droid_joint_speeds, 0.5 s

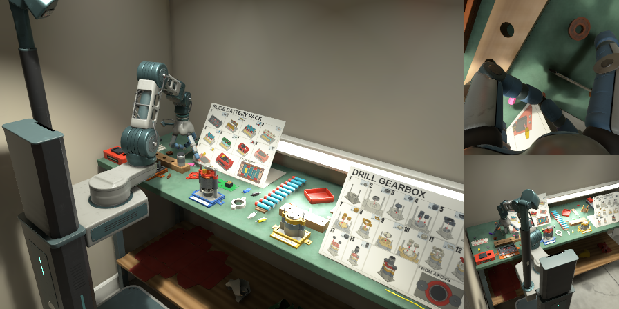R joints -7 -14 21 110 0 50 30, 569 151 50, 0 0 -100, 99 -17 0, 5, tips 0 -12 128, 106 0 151, 0 12 128, -110 0 149. Torso joints 577. Base. Camera -574 -1098 791, 70 58 -41, 64 -77 1

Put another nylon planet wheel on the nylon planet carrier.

[0.01, -0.04, -0.30, 0.24, 0.00, 0.06, 0.03, 1.00, 0.000, 0.000, 0.000, -0.004, 0.000, 0.002, 0.000, 0.000, 0.000, 0.011, 0.000, 0.007, 0.000, 0.000, 0.000, 0.000]
